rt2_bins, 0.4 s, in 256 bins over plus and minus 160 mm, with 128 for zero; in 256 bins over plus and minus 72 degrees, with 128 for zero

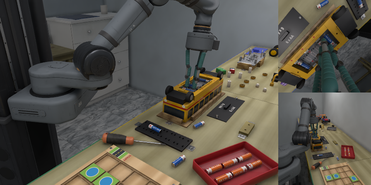R 529 212 107, -9 -20 -98, -49 -85 22, 21. Base. Camera 467 -644 461, -16 89 -42, 98 17 0

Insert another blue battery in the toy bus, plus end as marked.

0 128 128 125 128 128 128 182 128 128 128
